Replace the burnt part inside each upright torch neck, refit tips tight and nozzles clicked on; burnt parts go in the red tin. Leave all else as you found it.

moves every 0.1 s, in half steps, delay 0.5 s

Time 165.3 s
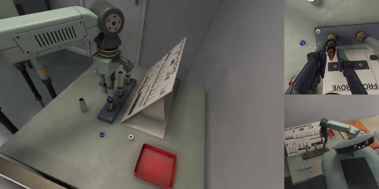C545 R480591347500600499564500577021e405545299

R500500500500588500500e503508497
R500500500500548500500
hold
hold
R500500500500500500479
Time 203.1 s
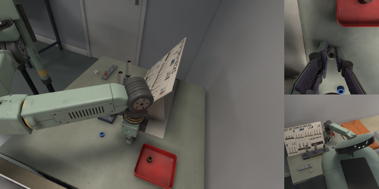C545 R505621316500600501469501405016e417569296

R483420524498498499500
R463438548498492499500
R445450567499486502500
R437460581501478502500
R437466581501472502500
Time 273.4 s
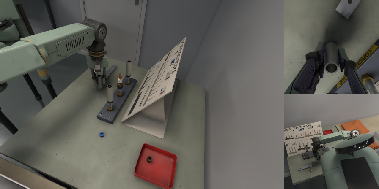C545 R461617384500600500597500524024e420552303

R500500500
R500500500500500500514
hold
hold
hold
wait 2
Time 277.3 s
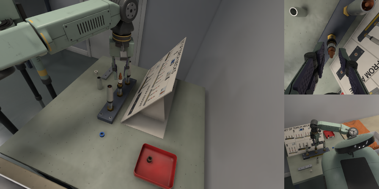C545 R488590370500600500598500520028e423546308

hold
hold
hold
hold
hold
hold
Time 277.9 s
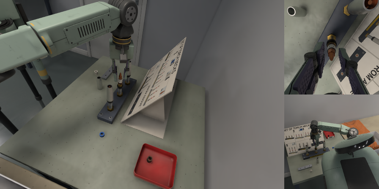C545 R488592370500600500598500520024e423546308

hold
hold
hold
hold
hold
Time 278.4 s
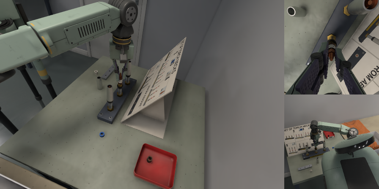C545 R488592370500600500598500520011e423546308

hold
hold
R498498499
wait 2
R498498499500458500500
R498498499500416500500e516536494
R498498499500392500500
R498498499500390500500
R498498499500392500500e504508499
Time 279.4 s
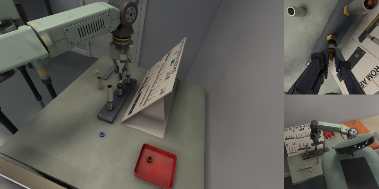C545 R488592370500600500598500520010e423546308

R498498499500394500500
R498498499500392500500e498498499
R499498498500394500500e496496499
R499498498501394498500
R499498498501392498500e498498499
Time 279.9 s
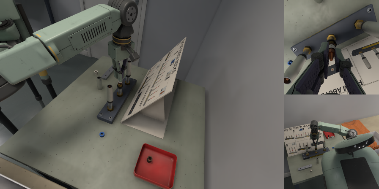C545 R488592370500600500558500581010e427554307

R499498498500390500500
R499498498500392500500e496490501
R499498498500394500500
R501498498500394500500e496494499
R501498498500392500500e496496499
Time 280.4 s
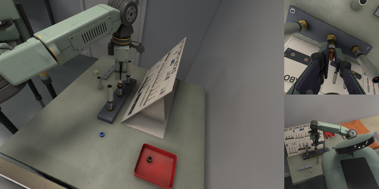C545 R487592370500600500459500591010e427554307

R500498500501392498500e498500499
R500498500501392498500e498498499
R500498500501392498500
R500498500501394498500e496496499
R500498500500394500500e498500499
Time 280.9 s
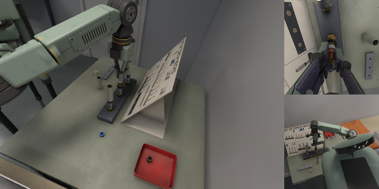C545 R487592370500600500402500519010e427553307

R500498500500396500500e498498499
R500498500501392498500e500500500
R500498500501392498500e499502498
R500498500500394500500e498496499
R500500500500394500500
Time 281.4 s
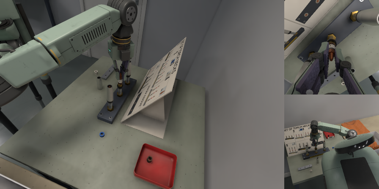C545 R487592370500600500421500438010e427554307

R498500501500402500500
R498500501500436500500
R498500501500474500500
hold
hold
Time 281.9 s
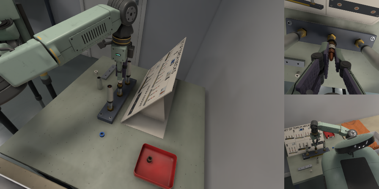C545 R488592369500600500505500400010e427554307

R498500499500500500510
hold
hold
hold
R499500502500508500500
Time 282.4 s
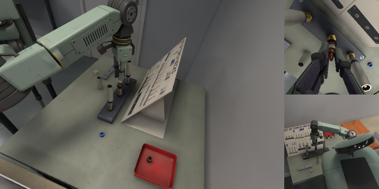C545 R488592370500600500542500409010e428557307

R499500502500544500500e491480502
R500500500500586500500
R501498498500608500500
R500500500502614501500
R500500500502614501500
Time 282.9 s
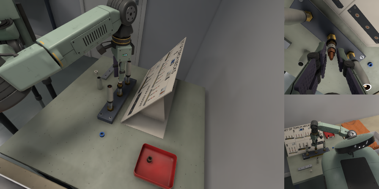C545 R487591369500600500542500409020e428557307

R500500500500612500500
R500498500500612500500e491480504
R500500500500612500500e496492501
R501500498500612500500e501504498
R501500498500614500500e498496501
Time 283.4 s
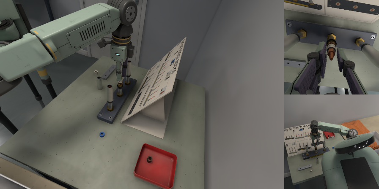C545 R487592370500600500454500411020e424548308

R500500500500612500500e500502500
R500500500500614500500e502506499
R499500502500614500500e502504499
R500500500500614500500e504502501
R500500500500616500500e500500500
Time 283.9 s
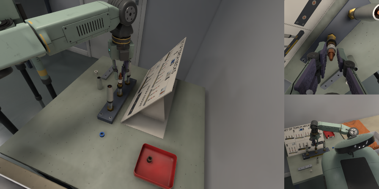C545 R487591370500600500400500490020e423545308

R500500500500612500500e500502500
R500500500500612500500e498496501
R500500500500614500500e500500500
R500500500500614500500e498496499
R500500500500612500500e500500500
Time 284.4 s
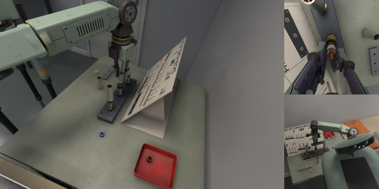C545 R487591370500600500431500573020e423546308

R500500500500612500500e500500500
R500500500500612500500e500502500
R500500500500614500500e499496502
R500500500500616500500e500500500
R500500500500614500500e500498500
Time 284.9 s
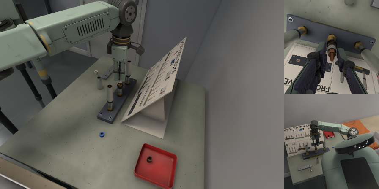C545 R487591370500600500525500597020e423545308

R500500500500604500500
R500500500500570500500
R500500500500530500500
R500500500
R500500500500500500479
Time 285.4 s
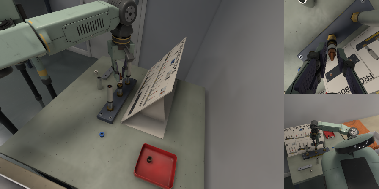C545 R487591370500600500595500531020e423545308

hold
hold
hold
hold
hold
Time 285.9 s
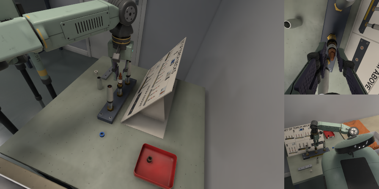C545 R487592370500600500600500490020e421542309

hold
hold
R498498499499492502500
R498498499499454502500
R498498499500412500500
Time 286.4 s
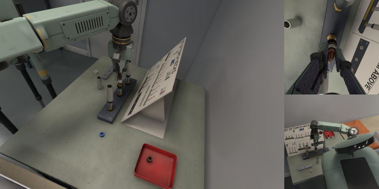C545 R488592370500600500600500490011e421542309

R498498499500388500500e520548489
R498498499500386500500
R498498499500386500500
R498498499500384500500
R498498499500384500500e506510500
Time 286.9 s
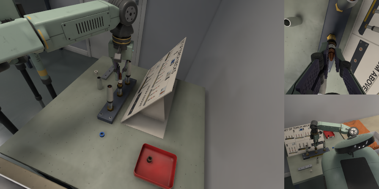C545 R488592370500600500599500511010e423545308

R498498499500384500500e500500500
R499498498500384500500e496490501
R499498498500386500500
R499498498500386500500e498496499
R499498498500384500500
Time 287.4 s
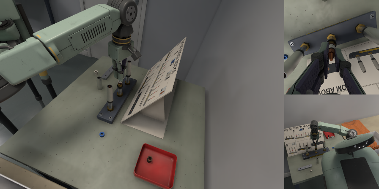C545 R488591370500600500534500594010e427554307

R499498498500388500500e496490501
R499498498500384500500
R501498498500384500500e496496499
R501498498501386498500e498498499
R500498500501386498500e496492501
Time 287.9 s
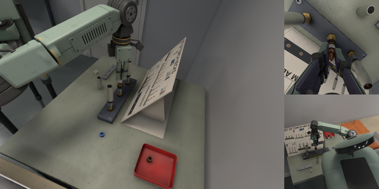C545 R487591370500600500438500579010e427554307

R500498500501386498500e498498499
R500498500501386498500e502502501
R500498500501384498500e500500500
R500498500501384498500e500502500
R500498500501384498500e496496499
